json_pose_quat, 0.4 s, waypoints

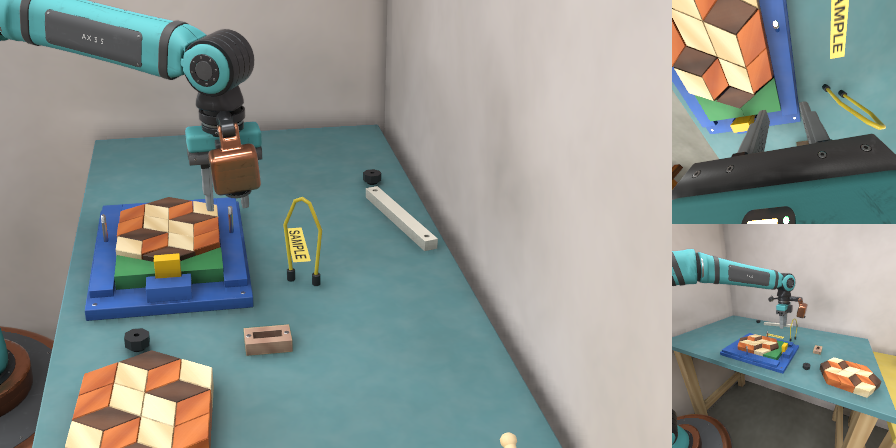R 501 -459 142, 0 -1 -100, 98 -20 0, 44. Base. Camera 112 -1746 757, 37 82 -44, 91 -41 0
{"arm": {"position": [0.501, -0.459, 0.142], "rotation": [0.002, 0.776, 0.631, -0.001], "gripper": 0.044}, "base": [0.000, 0.000, 0.000]}

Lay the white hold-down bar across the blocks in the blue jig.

{"arm": {"position": [0.669, -0.422, 0.153], "rotation": [0.001, 0.746, 0.666, 0.002]}}
